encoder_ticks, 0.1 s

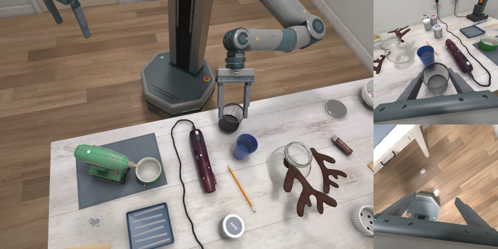R joints 94 34 -82 112 -83 98 -102, 544 -131 219, 0 0 -100, 0 -100 0, 128. L joints -12 65 3 139 19 -88 72, 492 531 98, 63 41 -66, 55 -84 0, 80. Torso joints 643. Camera 936 560 772, -42 -20 -88, -51 86 5
3119,2434,1110,3318,1102,3162,891,128,1909,2783,2084,3629,2265,1049,2862,80,643

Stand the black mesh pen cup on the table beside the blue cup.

3119,2434,1110,3318,1102,3162,891,128,1898,2777,2083,3625,2250,1059,2862,75,643
